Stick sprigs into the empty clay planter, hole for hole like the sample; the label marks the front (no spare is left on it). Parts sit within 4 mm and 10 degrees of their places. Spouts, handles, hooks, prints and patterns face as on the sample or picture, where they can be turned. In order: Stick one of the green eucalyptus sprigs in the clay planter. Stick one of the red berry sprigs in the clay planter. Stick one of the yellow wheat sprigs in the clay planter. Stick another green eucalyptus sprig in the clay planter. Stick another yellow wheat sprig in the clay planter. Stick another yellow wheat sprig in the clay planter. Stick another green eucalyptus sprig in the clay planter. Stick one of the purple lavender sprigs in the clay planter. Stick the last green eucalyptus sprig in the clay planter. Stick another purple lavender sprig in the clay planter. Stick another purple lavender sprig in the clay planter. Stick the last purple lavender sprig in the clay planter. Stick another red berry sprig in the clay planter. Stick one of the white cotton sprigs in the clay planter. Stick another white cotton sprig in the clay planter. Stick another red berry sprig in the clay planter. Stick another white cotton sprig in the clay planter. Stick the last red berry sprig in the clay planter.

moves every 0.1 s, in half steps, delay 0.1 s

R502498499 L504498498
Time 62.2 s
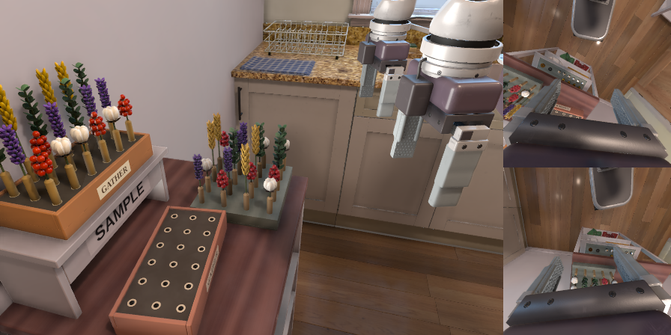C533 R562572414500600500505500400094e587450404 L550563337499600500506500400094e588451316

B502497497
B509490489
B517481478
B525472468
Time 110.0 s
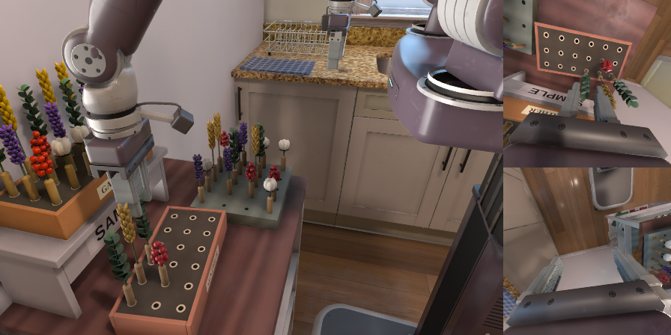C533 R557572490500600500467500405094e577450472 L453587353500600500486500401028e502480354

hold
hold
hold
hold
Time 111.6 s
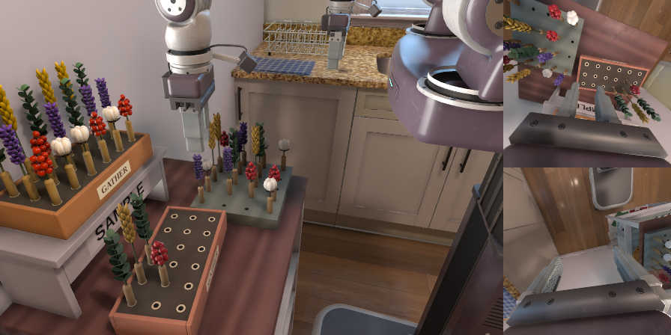C533 R557572490500600500467500405094e577450472 L476575384499600499486499401031e517463371

L567498589
L566500587
L565500585
L558500578
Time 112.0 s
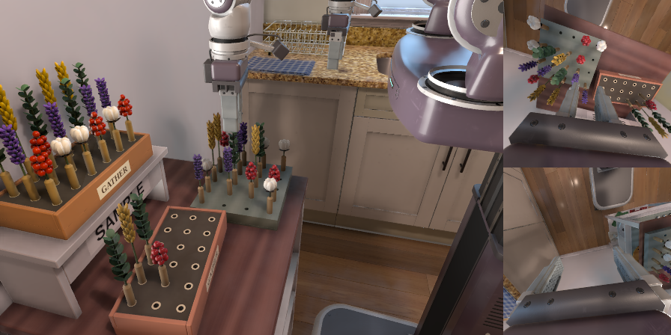C533 R557572491500600500467500405094e577450472 L490576404499600499486499401031e524461383

L551504564
L537510543
L522514524
L509514509
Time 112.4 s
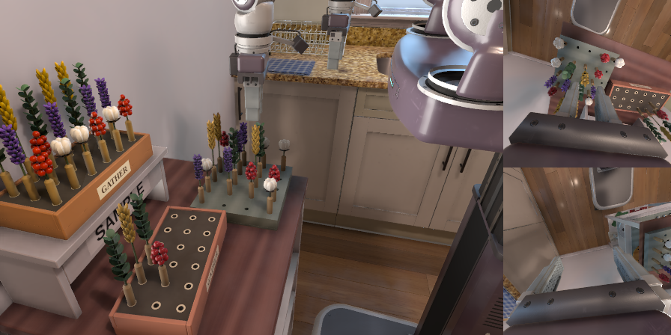C533 R557572491500600499467500405094e577450472 L500577416499600500486500401031e530461391

L503510501500500500500
L502506499
L502502499
hold
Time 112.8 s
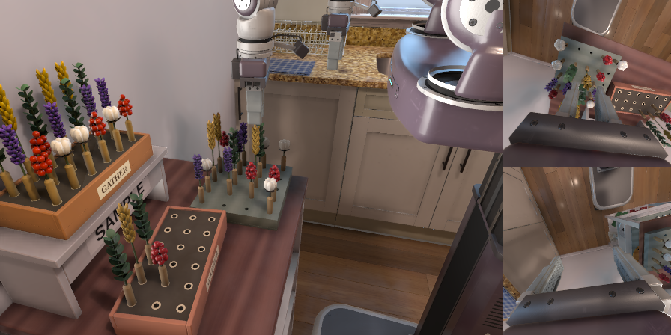C533 R557572491500600499467500405094e577450472 L500579417500600499486499401031e529463393

L501500497
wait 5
L503498496
hold
hold
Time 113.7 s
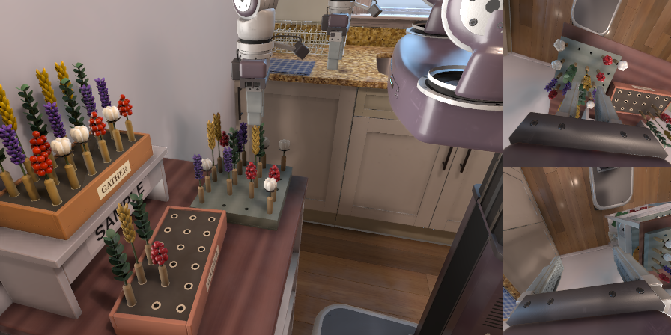C533 R557572491500600499467500405094e577450472 L500579417499600500486500401031e529463393

hold
L501514497
L501530497
L501534497
L503530496
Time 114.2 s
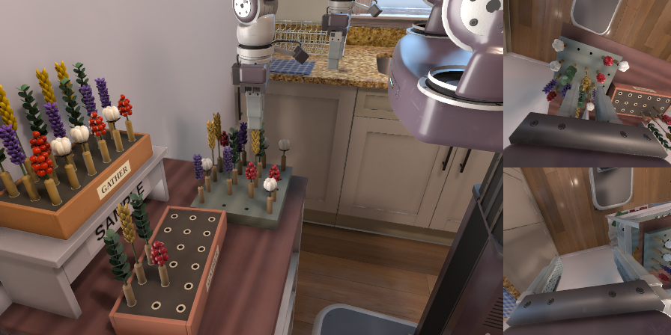C533 R557572491500600499467500405094e577450472 L500583417500600500486499401031e527465394

L503518496
L503508496
hold
L502498499
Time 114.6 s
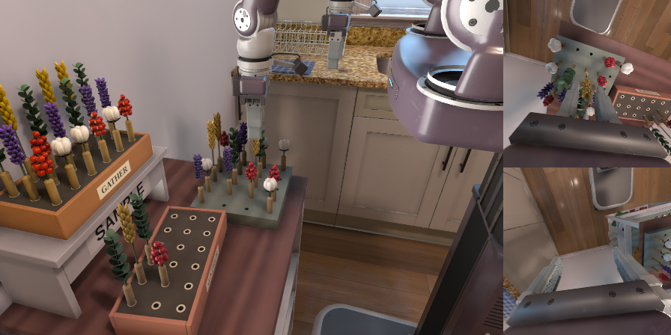C533 R557572491500600499467500405094e577450472 L500588416500600499486499401031e526469395

L502498499500500500479
hold
hold
hold
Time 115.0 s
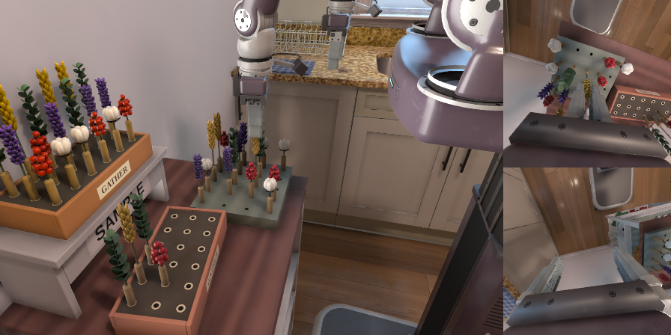C533 R557572491500600499467500405094e577450472 L500588416500600499486499401013e526469395

hold
hold
L501486497
L501472497
L501456497
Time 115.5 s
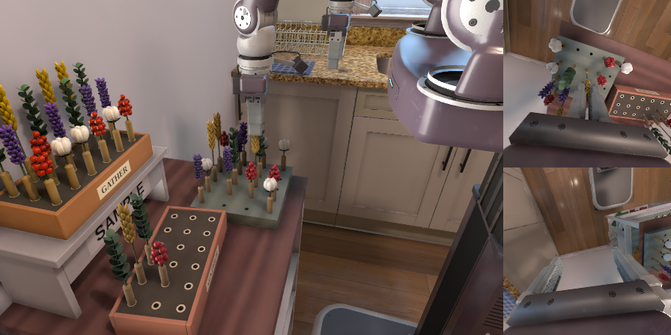C533 R557572491500600499467500405094e577450472 L500586416500600500486499401012e526468395

L501440497
L500424496
L496410493
L488406482
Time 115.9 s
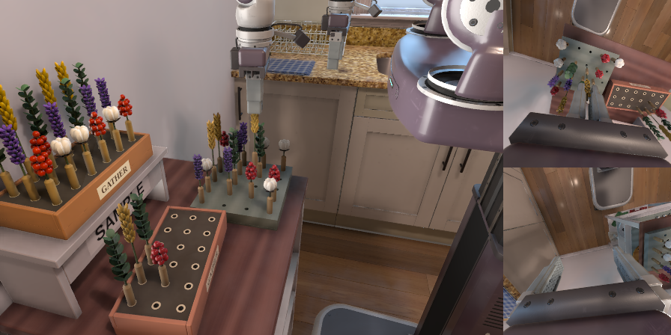C533 R557572491500600499467500405094e577450472 L500571416499600500486500401012e531460391

L477414469
L459446450
L442482431
L436510423
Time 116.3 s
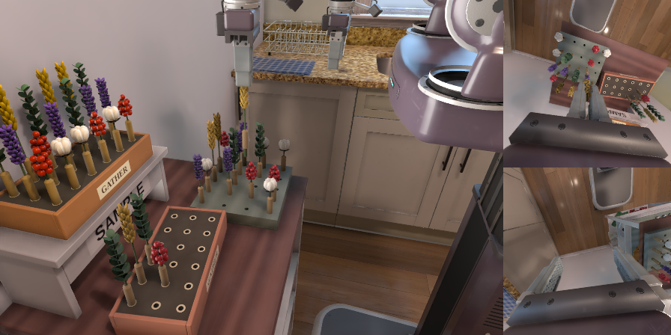C533 R558572491500600499467499405094e577451472 L493557408499600500486500401012e536451382

L434524420500500500500
L435526422500500500500
L437528423
L438528420
